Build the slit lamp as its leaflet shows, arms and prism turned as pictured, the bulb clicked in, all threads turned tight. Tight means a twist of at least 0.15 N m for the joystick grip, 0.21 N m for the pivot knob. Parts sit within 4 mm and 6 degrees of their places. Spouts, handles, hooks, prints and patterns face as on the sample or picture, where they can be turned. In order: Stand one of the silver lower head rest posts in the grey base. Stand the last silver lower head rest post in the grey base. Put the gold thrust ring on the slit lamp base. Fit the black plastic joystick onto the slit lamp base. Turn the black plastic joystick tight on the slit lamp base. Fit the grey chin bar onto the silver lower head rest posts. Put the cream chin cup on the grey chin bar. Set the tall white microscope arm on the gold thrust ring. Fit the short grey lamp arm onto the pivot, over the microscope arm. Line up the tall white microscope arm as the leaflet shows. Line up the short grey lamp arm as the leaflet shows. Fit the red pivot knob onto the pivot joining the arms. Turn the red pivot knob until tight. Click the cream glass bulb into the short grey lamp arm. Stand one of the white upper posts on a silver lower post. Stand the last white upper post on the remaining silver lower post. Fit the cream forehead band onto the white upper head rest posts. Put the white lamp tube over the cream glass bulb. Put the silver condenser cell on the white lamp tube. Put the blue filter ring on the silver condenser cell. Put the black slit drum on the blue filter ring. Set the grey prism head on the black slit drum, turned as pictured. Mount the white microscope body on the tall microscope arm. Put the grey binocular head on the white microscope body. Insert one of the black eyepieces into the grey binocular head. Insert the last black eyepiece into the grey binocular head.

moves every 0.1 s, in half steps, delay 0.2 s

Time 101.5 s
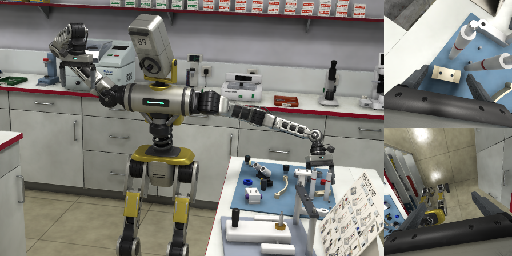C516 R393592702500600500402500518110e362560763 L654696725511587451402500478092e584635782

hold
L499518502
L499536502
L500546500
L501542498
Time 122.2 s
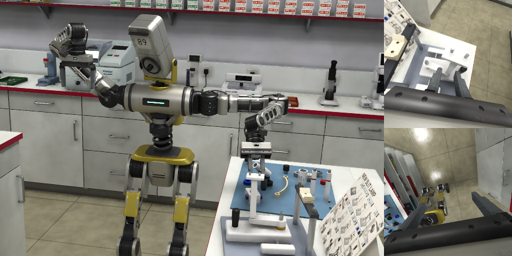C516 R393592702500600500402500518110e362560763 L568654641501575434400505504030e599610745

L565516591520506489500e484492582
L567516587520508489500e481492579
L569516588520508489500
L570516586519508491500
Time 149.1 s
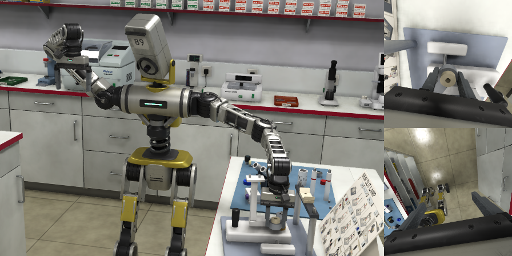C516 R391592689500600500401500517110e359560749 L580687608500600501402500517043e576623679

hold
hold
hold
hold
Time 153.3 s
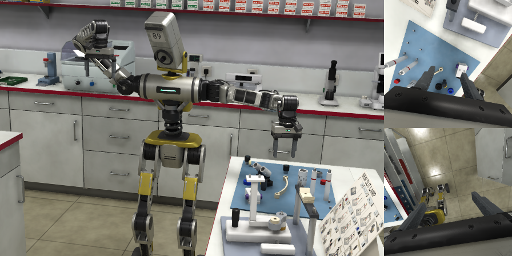C516 R403592763500600500402500518110e372560824 L599651688500600500400500492062e594611758

L503500503
L514504517500492500500
L530510532500484500500
L548516551500476500500
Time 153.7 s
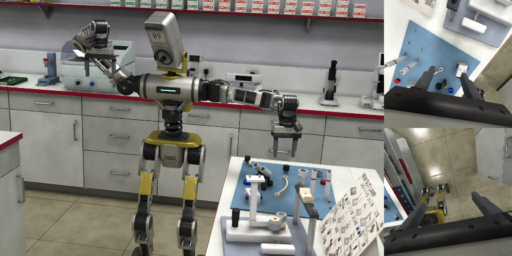C516 R403592763500600500402500518110e372560824 L601651689500600500401500490062e596611759

L559518565500470500500
L567522572500468500500
L567524572500468500484
L567528572500466500500
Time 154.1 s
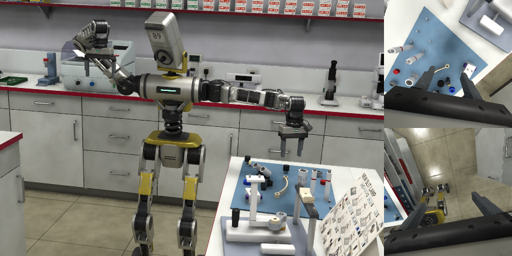C516 R404592763500600500402500518110e372560824 L613655702500600500405500470062e603612772

L567530572500466500500
L568532570500466500500
L566534570500466500500
L564536569500466500500
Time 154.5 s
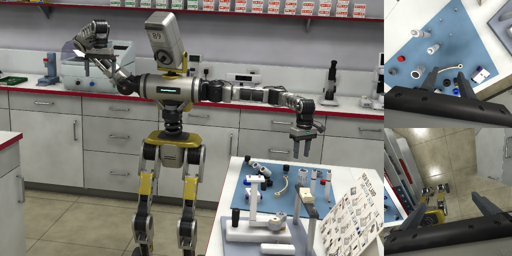C516 R404592763500600500402500518110e372560824 L627662717500600500415500447046e608610787

L565538567500468500500
L565542567500468500500
L565544567500466500500
L563544566500466500500
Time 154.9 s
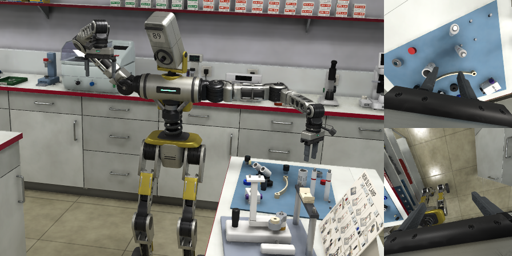C516 R403592763500600500402500518110e372560824 L641670732500600500431500428046e610608796

L561546565500466500500e502502516
L561550565500466500500e501506509
L560552563500468500500e501510498
L554554558500470500500
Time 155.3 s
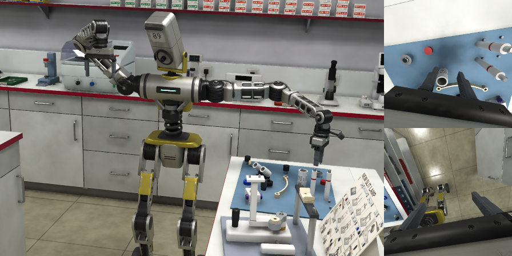C516 R403592763500600500402500518110e372560824 L654680746500600500451500413046e610608800

L543556547500476500500
L532554533501486498500
L518546519
L508530508
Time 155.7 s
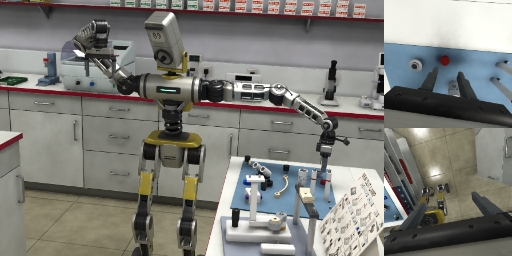C516 R404592763500600500402500518110e372560824 L664692756500600500468500405046e609611795

L504514502
hold
L500502500
hold
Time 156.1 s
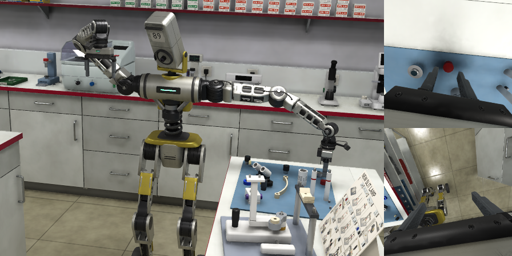C516 R404592763500600500402500518110e372560824 L665696757500600500468500405046e609612792

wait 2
L498512499
L499526497
L501532498
L501532498
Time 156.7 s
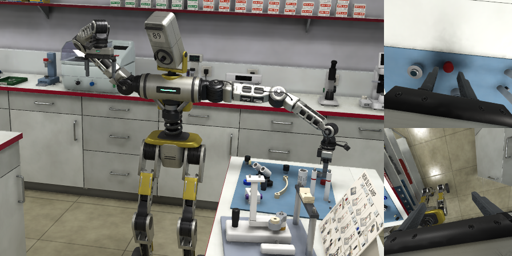C516 R403592763500600500402500518110e372560824 L665698757500600500468500405046e609613790

L500532500
L500530500
L500518500
L500506500
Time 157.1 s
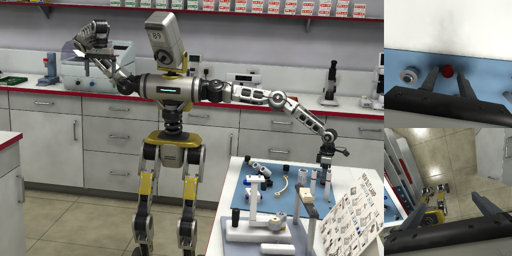C516 R403592763500600500402500518110e372560824 L665705757500600500468500405046e607618785

hold
L499500502500498500460
L500500500500498500460
L500500500500500500460
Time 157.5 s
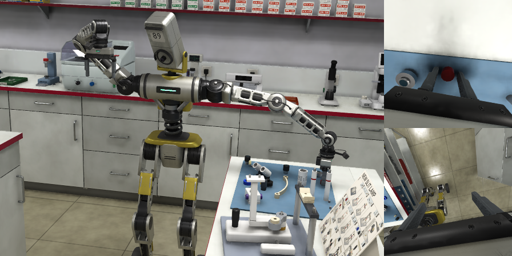C516 R403592763500600500402500518110e372560824 L665707757500600500468500405046e607618784

L500500500500500500490
L500500500500500500490
L500500500500500500490
L500500500
hold
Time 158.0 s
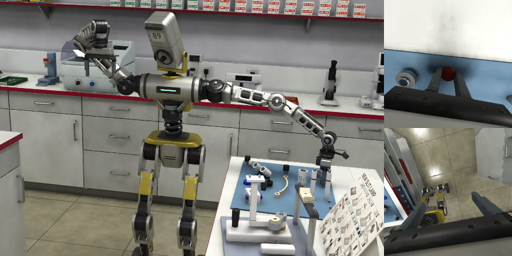C516 R404592763500600500402500518110e372560824 L665707757500600500468500405029e607618784

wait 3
L500484500
L500464500500498500500
L500438500499486502500
L498418499499474502500
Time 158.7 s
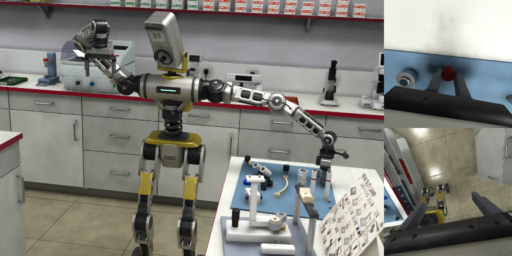C516 R404592763500600500402500518110e372560824 L665704757500600500468500405029e608616787

L499400502500466500500
L501390503502464501500
L501388503502462501500
L500392500502464501500
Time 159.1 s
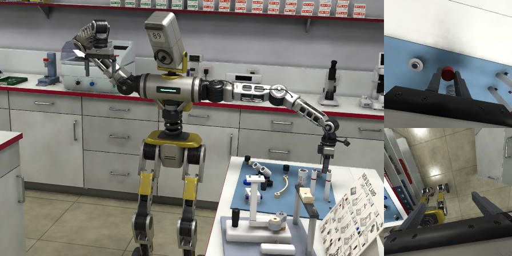C516 R404592763500600500402500518110e372560824 L665686757500600500487500401029e610609799

L500408500500468500500
L499430502500474500500
L500462500
L498488499
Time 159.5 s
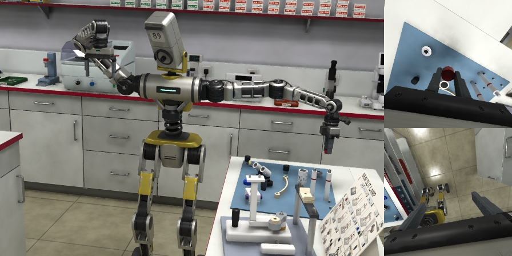C516 R403592763500600500402500518110e372560824 L665664757500600500513500401029e610604803

hold
L500502500
hold
B501500500
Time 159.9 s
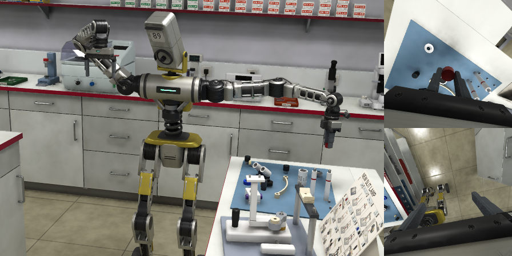C516 R404592763500600500402500518110e372560824 L665661757500600500516500401029e610604803

B507500500
B517500501
B529500501
B540500502
B549500502
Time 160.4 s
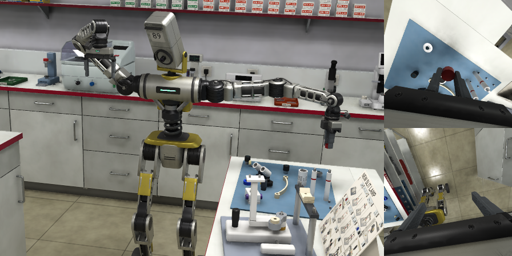C516 R403592759500600500402500517110e371560818 L664661753500600500516500401029e609604797

B556500502
B562500502
L501500498500498500500 B566500503
B566500503
